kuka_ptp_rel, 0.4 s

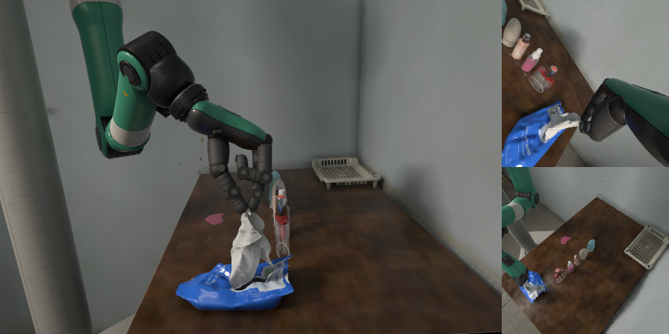R joints 104 0 121 30 -90 -70, 66 -482 182, -17 -30 -94, 85 -53 2, 0, tips 22 47 152, 25 66 154, 9 56 79. Camera -293 -857 385, 68 69 -27, 70 -71 -5

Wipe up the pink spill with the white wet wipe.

PTP_REL {A1 0.20, A2 -0.28, A3 0.35, A4 0.47, A5 -0.74, A6 1.84}
